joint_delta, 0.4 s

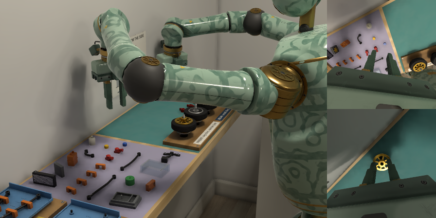R joints 116 16 -106 61 -109 96 -148, 673 -140 27, 11 -4 -99, -32 -95 0, 29. L joints 128 59 -96 99 148 -126 59, 519 334 131, 0 -1 -100, -43 -90 0, 29. Torso joints 195. Camera -271 1196 558, 55 -75 -36, -81 -59 -1

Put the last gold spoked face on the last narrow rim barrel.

R491500500499498490505500
